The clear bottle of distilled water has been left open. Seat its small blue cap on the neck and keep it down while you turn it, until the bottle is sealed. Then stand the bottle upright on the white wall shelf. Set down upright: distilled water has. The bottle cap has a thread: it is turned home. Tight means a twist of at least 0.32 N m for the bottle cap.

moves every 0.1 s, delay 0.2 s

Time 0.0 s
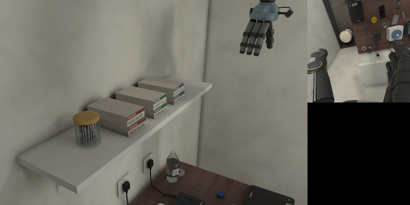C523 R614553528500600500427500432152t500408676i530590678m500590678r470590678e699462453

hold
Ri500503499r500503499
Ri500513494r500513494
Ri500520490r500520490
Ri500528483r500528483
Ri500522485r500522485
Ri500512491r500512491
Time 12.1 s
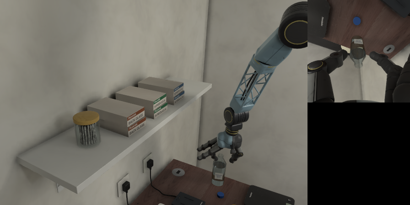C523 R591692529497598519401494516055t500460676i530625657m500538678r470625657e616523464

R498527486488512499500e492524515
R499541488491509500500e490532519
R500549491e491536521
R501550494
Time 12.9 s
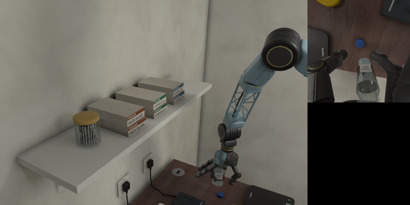C523 R590720520500600500407500536055t500460676i530625657m500538678r470625657e610544474

R500505499500500501500
hold
hold
R500501501m500499500
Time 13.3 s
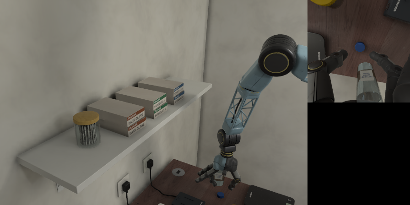C523 R590725520500600500407500536055t500460676i530625657m500538678r470625657e609550476

R499508501t500503500m500496500
R499516502t500502500m500496499
R499524502t500506499i500497503m500491498r500497502
R499527503t500502500i500500499m500499500r500500499
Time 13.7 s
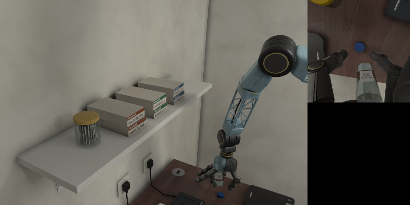C523 R590727520500600500407500536052t500460676i530625657m500536678r470625657e609551477

R499524502t500502500i500500499m500498500r500501499e497522505
R499517501i500502498m500503501e497516501
R499508500e499507501
hold
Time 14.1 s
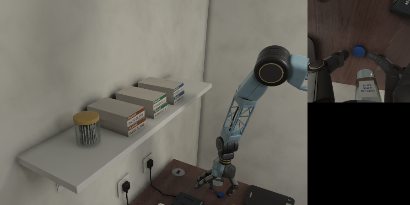C523 R589737521500600500407500536046t500463675i530623658m500532678r470625657e608560480

R500500501
R500500500
hold
R500502500
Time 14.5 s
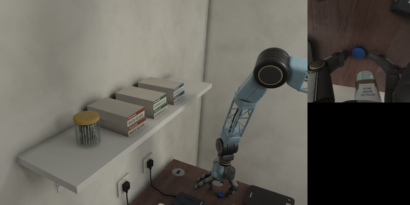C523 R589738521500600500407500536047t500464675i530625657m500534678r470625657e607562480

R500504500
R500506500
R500506500
R500500500
hold
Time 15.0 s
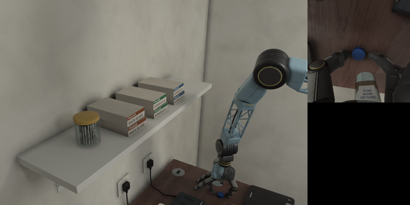C523 R589739521500600500407500536047t500464675i530625657m500534678r470625657e607564480

hold
R501500500
hold
hold
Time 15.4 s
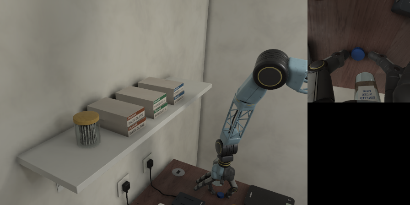C523 R589739521500600500407500536047t500464675i530625657m500534678r470625657e607564480

hold
Rt500503500m500496500
Rt500507500m500493500
Rt500510500m500490500
Rt500511500m500489500
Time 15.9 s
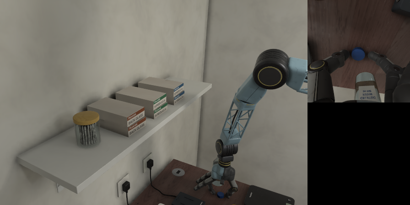C523 R589739521500600500407500536045t500465675i530625657m500533678r470625657e607563481

Rt500502500i500499501m500496499r500499501
Rt500504498i500494505m500492497r500495504
Rt500507497i500493506m500487495r500493506
Ri500492506r500493506
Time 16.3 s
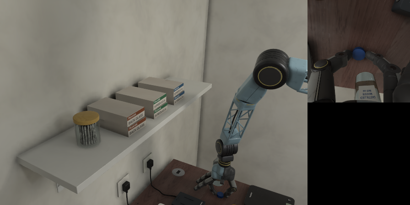C523 R589739521500600500407500536032t500472676i530624657m500527678r470624657e607563481

Rt500508498i500492506r500492506
Ri500492506m500488497r500492506
Ri500492505r500492506
Ri500492505r500492505
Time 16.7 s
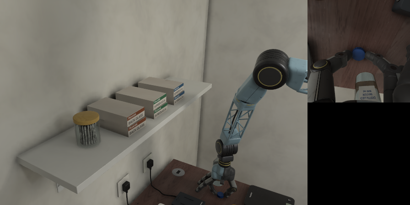C523 R589740521500600500407500536030t500472675i530615665m500525677r470615665e607564481

Ri500492505r500492505
R500495500i500492505r500493504
R500486500i500492505r500493504
R500474500500495500500i500492504
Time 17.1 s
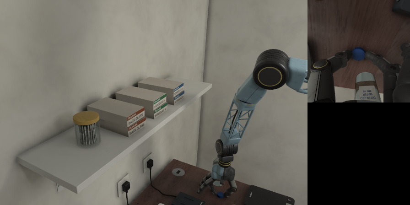C523 R589739521500600500407500536030t500472675i530605671m500525678r470606671e607564481

R500463500500488500500
R501455500500478500500r500497501
R501449501500470500500i500498501e513454496
R500446501500465500500r500497501
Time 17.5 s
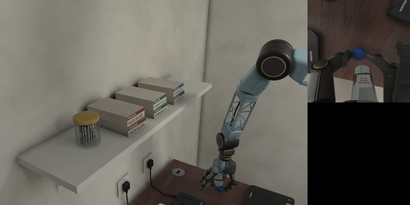C523 R589728521500600500403500525030t500472675i530596676m500525678r470600674e609555480

R500445500500463499500r500496501
R500446501500463499500
R500446501500463499500
R500448503500463500500e523458497
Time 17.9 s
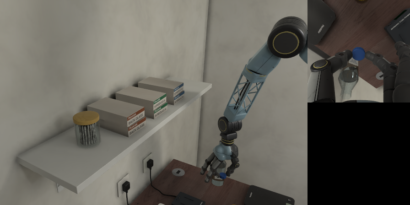C523 R589706521500600500403500476030t500472675i530595676m500525678r470595676e616535479

R500452506500463500500
R501459511500464499500
R501466516500464499500
R501474522500464500500
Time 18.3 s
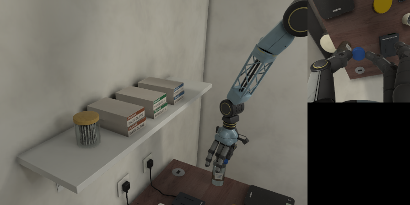C523 R589686523499600500428500430030t500472675i530595676m500525678r470594676e625518478

R501481527500464500500e520492523
R502489533500464500500e518499527
R501495538500464500500
R502499538500466500500
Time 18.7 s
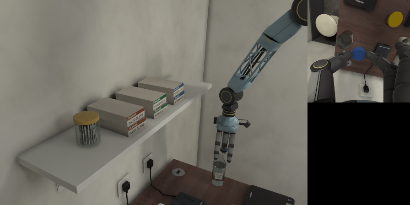C523 R590676532500600500472500404030t500472675i530595676m500525678r470594676e635510485

R503499535500470500500
R502499526500477501500
R500499518501484501500
R500501511501491501500
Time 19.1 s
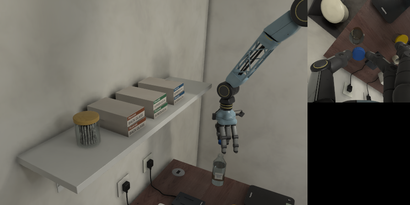C523 R591675547500600500518500402030t500472675i530595676m500525678r470594676e642513498

hold
hold
R501499499500500500500
hold
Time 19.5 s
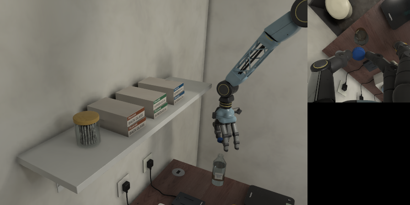C523 R591675550499600500530500404030t500472675i530595676m500525678r470594676e645515503

hold
R500504499
R501510498
R502519496
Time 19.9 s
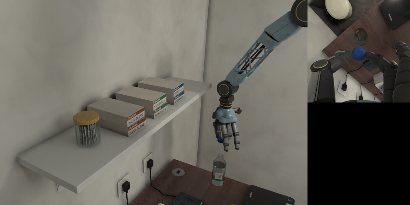C523 R591675550499600500530500405030t500472675i530595676m500525678r470594676e645515503

R503526495e489515502
R503529495e488518503
R503528495500500499500
R501523497
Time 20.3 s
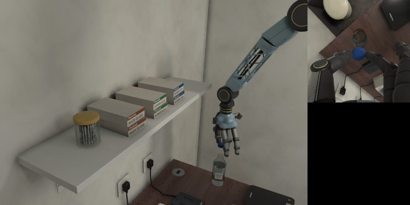C523 R592683549500600500530500405030t500472675i530595676m500525678r470594676e642519504

R501517499
R500510500
hold
hold
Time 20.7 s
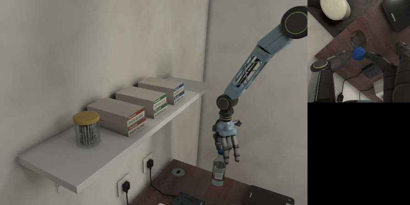C523 R593692548501600500530500404030t500472675i530595676m500525678r470594676e639525506

hold
hold
R500501500
R500503500
R500505500
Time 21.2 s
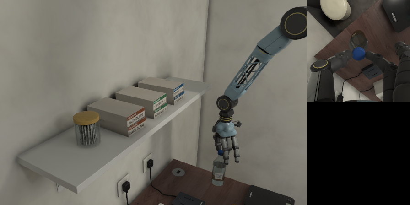C523 R592693548500600500530500404030t500472675i530595676m500525678r470594676e639526506

R500505501
R501505500
R501506500
R500506500
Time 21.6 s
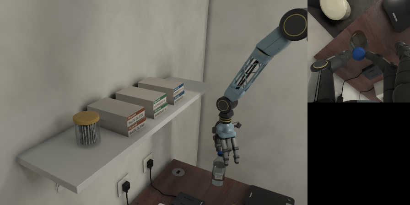C523 R592694548500600500530500404030t500472675i530595676m500525678r470594676e638527506

R500506500
R500506500
R501506500
R501507500
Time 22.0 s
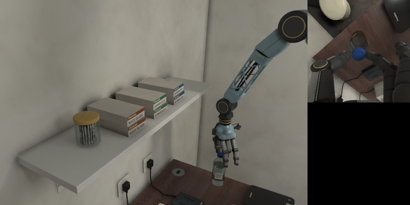C523 R592697548500600500530500405030t500472675i530595676m500525677r470594676e638529507

R500500500
hold
hold
hold
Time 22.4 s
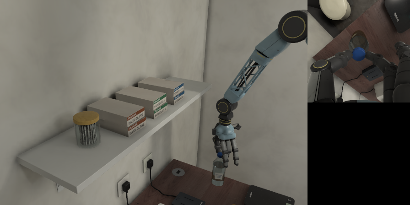C523 R592696548500600500530500405030t500472675i530595676m500525678r470594676e638529507

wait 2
R501502500500502500500t500514496i500504498m500478492r500505498
R501505500500508500500t500524491i500505497m500463483r500506498
R501506500500515500500t500530487i500503499m500455476r500503499
R501507499500522500500i500499500r500499501
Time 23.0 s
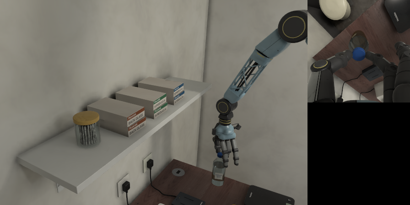C523 R592697548500600500529500404029t500473675i530596676m500525677r470595676e638529507

R501508500500527500500i500497501r500497502
R501508500499530500500i500497501m500455477r500497501
R501508500499530500500i500498501
R501509500500530499500
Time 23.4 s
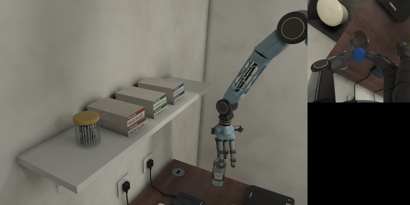C523 R592697548500600500502500400027t500474674i530597675m500525677r470598675e635530505

R501509499500530499500
R501509499500530499500
R501509500499530500500
R501509500499530500500
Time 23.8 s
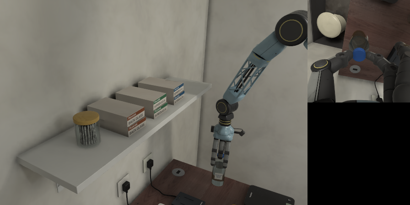C523 R592697548500600500460500408027t500475674i530595676m500525677r470595676e631530501

R501509499500530499500
R502510499500530499500
R501510499500530499500
R502510499499530499500
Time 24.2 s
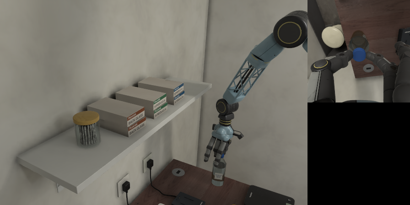C523 R592697548500600500426500432027t500475674i530595676m500525677r470595676e628531497

R502510499499530499500
R501510499499530499500
R502510500500530499500
R501510499500530499500
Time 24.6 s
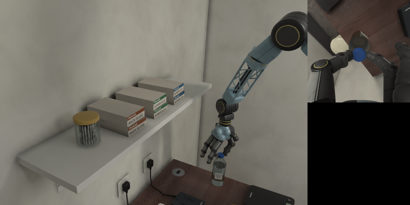C523 R592697548500600500405500468027t500475674i530595676m500525677r470595676e625532493

R502509499500530499500
R502510499499530499500
R502510499499530500500
R502510499499530500500
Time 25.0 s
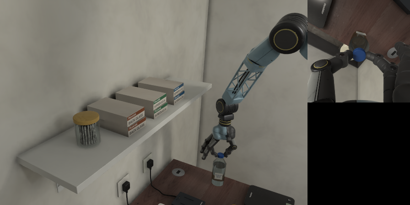C523 R592697548500600500400500510027t500475674i530595676m500525677r470595676e621534489

R502510499500530499500
R501510499500530499500
R501510499499530499500
R502510499499530499500
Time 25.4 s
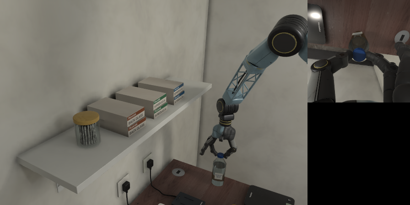C523 R592697548499600500413499549027t500475674i530595676m500525677r470595676e618535485

R502510499499531499500
R501510499500531499500
R501510499499530499500
R501510499499530499500
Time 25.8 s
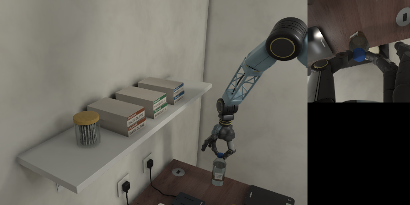C523 R592697548499600500441500581027t500475674i530595676m500525677r470595676e615537480

R502510499499530499500
R502510499500530500500
R501510498500530500500
R501510498499530499500
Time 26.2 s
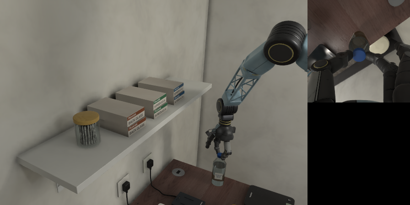C523 R592697548499600500479500598027t500475674i530595676m500525677r470595676e612540476

R501510499499530499500
R501510498499530499500
R501510498499530499500
R501510499499530499500
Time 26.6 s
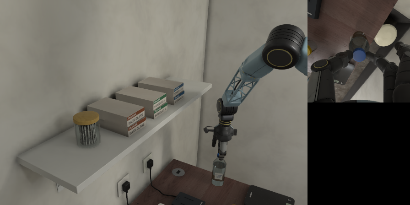C523 R591698548499600500521500598027t500475674i530595676m500525677r470595676e609543472

R501510499500530499500
R501510498500530500500
R501510498499527500500
R501510498499524500500
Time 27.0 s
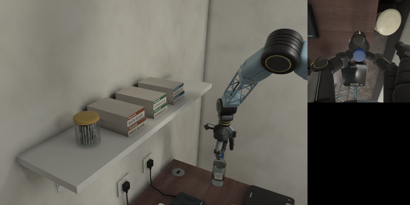C523 R591698548500600501559499581027t500475674i530595676m500525677r470595676e607546468

R501510499499521499500
R501510498500520499500
R501511498500520499500
R501510499499521500500
